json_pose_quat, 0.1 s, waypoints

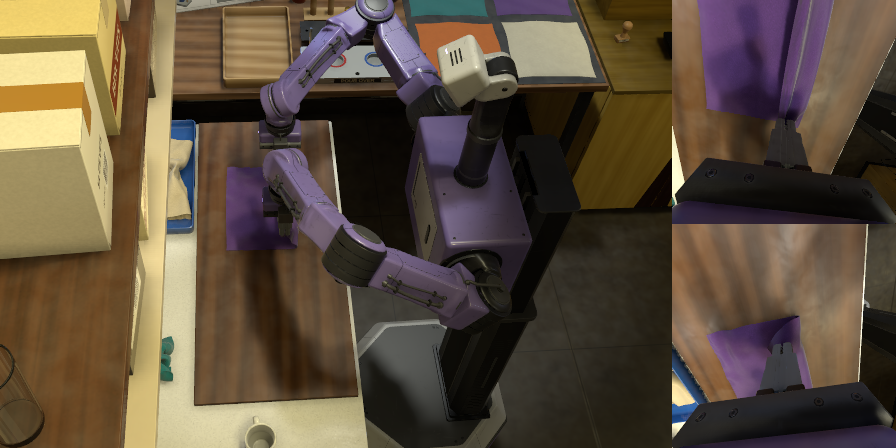R 413 -268 63, 0 0 -100, -100 3 0, 2. L 414 -74 64, 0 0 -100, -100 2 0, 2. Base. Camera 494 979 1540, -11 -58 -81, -99 10 6
{"right": {"position": [0.413, -0.268, 0.063], "rotation": [0.002, 0.695, -0.719, -0.001], "gripper": 0.002}, "left": {"position": [0.414, -0.074, 0.064], "rotation": [0.000, 0.700, -0.714, 0.000], "gripper": 0.002}, "base": [0.000, 0.000, 0.000]}

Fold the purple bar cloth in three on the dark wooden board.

{"right": {"position": [0.435, -0.268, 0.058], "rotation": [0.000, 0.695, -0.719, 0.001], "gripper": 0.003}, "left": {"position": [0.437, -0.074, 0.059], "rotation": [0.000, 0.700, -0.714, 0.001], "gripper": 0.003}, "base": [0.000, 0.000, -0.001]}
